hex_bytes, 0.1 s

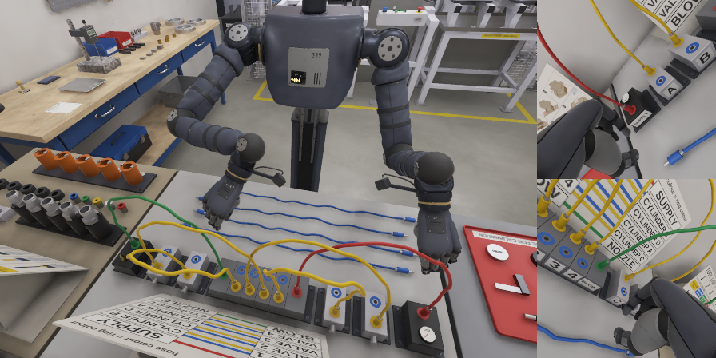R -150 566 421, -27 96 8, -48 -6 -87, 11, tips 15 29 124, 15 65 125, 6 43 74, -10 40 66, -21 39 59. L 337 570 293, 21 97 -12, 28 6 96, 11, tips 14 -28 124, 15 -65 125, 7 -43 74, -10 -40 66, -21 -39 59. Base. Camera 674, -3 70 72, 100 4 0

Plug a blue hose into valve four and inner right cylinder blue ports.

73580488D7E57297AAE348008008008008008008008008008008008008008008008398298287FB70C7F0E26800800800800800800800800800800800800800800800800800800
